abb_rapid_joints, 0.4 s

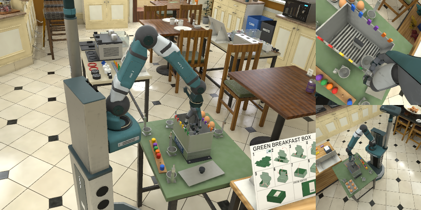R joints 23 16 124 41 -3, 385 -126 217, -57 22 -79, 74 -28 -61, 28, tips 18 52 119, 23 71 98, 4 120 123. Torso joints 677. Base. Camera -440 -996 1033, 51 69 -51, 82 -57 5
MoveAbsJ [23.4,15.9,123.8,41.2,-2.6], vmax, fine, tool0;
g_MoveTo 28.2;
Set_thumb [18.0,52.2,118.6];
Set_index [22.5,71.2,98.1];
Set_middle [4.0,119.7,122.8];
Set_torso [677.4];
Set_base [0.0,0.0,0.0];

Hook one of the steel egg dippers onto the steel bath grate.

MoveAbsJ [23.7,20.6,125.1,34.9,-2.8], vmax, fine, tool0;
g_MoveTo 13.4;
Set_thumb [18.5,58.0,115.6];
Set_index [22.4,69.7,98.4];
Set_middle [4.1,119.8,122.7];
Set_base [-0.1,0.0,0.0];
